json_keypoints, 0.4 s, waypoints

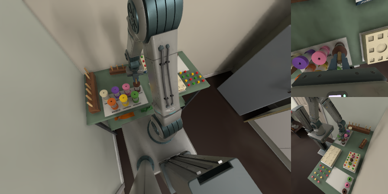R 449 31 145, 0 0 -100, -19 -98 0, 13. Base. Camera -17 127 734, 45 -17 -88, -35 -94 0
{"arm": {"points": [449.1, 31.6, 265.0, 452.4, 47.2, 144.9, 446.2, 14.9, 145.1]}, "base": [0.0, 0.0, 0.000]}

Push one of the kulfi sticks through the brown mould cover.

{"arm": {"points": [449.8, 31.8, 263.9, 452.0, 44.9, 143.8, 446.6, 17.3, 144.0]}, "base": [0.1, 0.0, 0.000]}
